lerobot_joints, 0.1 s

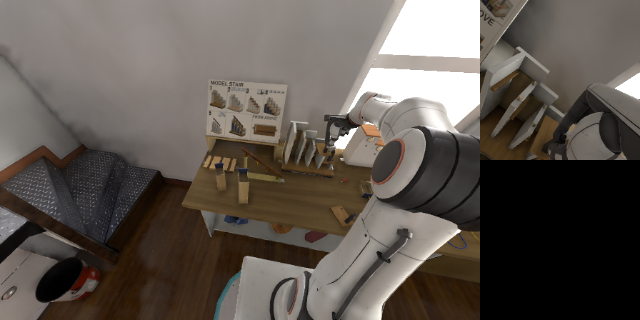R joints 17 14 95 3 41 -37, 698 -147 214, 0 -5 -100, 100 -1 0, 0, tips 21 50 176, 23 79 178, 9 64 89, -15 60 80, -31 60 72. Torso joints 450. Base. Camera 22 170 718, 69 13 -71, 18 -98 0
{"j1.pos": 17.2, "j2.pos": 14.4, "j3.pos": 94.6, "j4.pos": 3.1, "j5.pos": 41.0, "j6.pos": -36.6, "grip.pos": 0, "thumb_x.pos": 21.1, "thumb_y.pos": 50.3, "thumb_z.pos": 176.4, "index_x.pos": 23.2, "index_y.pos": 79.5, "index_z.pos": 178.2, "middle_x.pos": 9.4, "middle_y.pos": 64.1, "middle_z.pos": 89.1, "ring_x.pos": -14.6, "ring_y.pos": 60.4, "ring_z.pos": 79.8, "little_x.pos": -31.4, "little_y.pos": 59.7, "little_z.pos": 72.3, "t1.pos": 450.0, "forward.pos": 0.0, "left.pos": 0.0, "turn_left.pos": 0.0}

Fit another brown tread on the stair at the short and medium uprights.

{"j1.pos": 17.4, "j2.pos": 14.4, "j3.pos": 94.9, "j4.pos": 4.0, "j5.pos": 40.6, "j6.pos": -36.8, "grip.pos": 0, "thumb_x.pos": 23.4, "thumb_y.pos": 69.1, "thumb_z.pos": 170.5, "index_x.pos": 25.8, "index_y.pos": 60.8, "index_z.pos": 171.0, "middle_x.pos": 9.3, "middle_y.pos": 64.0, "middle_z.pos": 88.9, "ring_x.pos": -14.8, "ring_y.pos": 60.8, "ring_z.pos": 79.7, "little_x.pos": -30.8, "little_y.pos": 59.7, "little_z.pos": 72.1, "t1.pos": 450.1, "forward.pos": 0.1, "left.pos": 0.1, "turn_left.pos": 0.0}
